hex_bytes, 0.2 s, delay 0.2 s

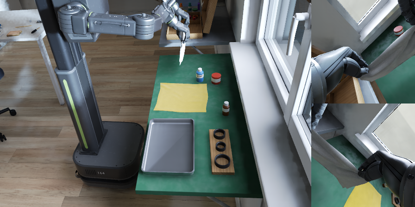R 92 683 1446, 2 100 0, 100 -2 -3, 0, tips 13 34 103, 18 44 105, 3 43 104, -10 39 102, -23 41 91. L 108 683 1619, 2 100 0, -99 2 16, 0, tips 14 -32 104, 18 -43 106, 4 -42 106, -11 -38 102, -23 -40 92. Base. Camera 901, -5 61 79, 100 9 0

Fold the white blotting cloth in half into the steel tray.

80C7FE7FF800800800FFF8008008008008008008008008008008008008008008007F5804802800800800FFF8008008008008008008008008008008008008008008008077DC7F5
